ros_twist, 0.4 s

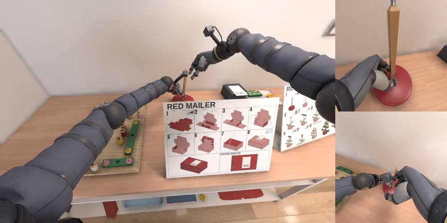R 709 48 264, -17 47 -87, 94 34 0, 19, tips 15 23 125, 15 70 125, 6 43 74, -10 40 66, -21 39 60. L 819 90 64, 22 -53 -82, -92 -39 0, 7, tips 15 -30 124, 15 -62 126, 6 -43 74, -10 -40 66, -21 -39 60. Base. Head 14 42. Camera 131 20 540, 72 18 -67, 24 -97 0

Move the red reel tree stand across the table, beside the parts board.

right_twist: {linear: {x: 0.000, y: 0.000, z: 0.000}, angular: {x: 0.00, y: 0.00, z: 0.00}}
right_gripper: {position: 0.019}
right_thumb: {thumb_x: 0.000, thumb_y: 0.000, thumb_z: 0.000}
right_index: {index_x: 0.000, index_y: 0.000, index_z: 0.000}
right_middle: {middle_x: 0.000, middle_y: 0.000, middle_z: 0.000}
right_ring: {ring_x: 0.000, ring_y: 0.000, ring_z: 0.000}
right_little: {little_x: 0.000, little_y: 0.000, little_z: 0.000}
left_twist: {linear: {x: 0.000, y: 0.000, z: 0.000}, angular: {x: 0.00, y: 0.00, z: 0.00}}
left_gripper: {position: 0.000}
left_thumb: {thumb_x: 0.001, thumb_y: -0.015, thumb_z: 0.000}
left_index: {index_x: 0.001, index_y: 0.000, index_z: 0.001}
left_middle: {middle_x: 0.000, middle_y: 0.000, middle_z: 0.000}
left_ring: {ring_x: 0.000, ring_y: 0.000, ring_z: 0.000}
left_little: {little_x: 0.000, little_y: 0.000, little_z: 0.000}
cmd_vel: {linear: {x: 0.000, y: 0.000}, angular: {z: 0.000}}
head: {pan: 0.00, tilt: 0.00}
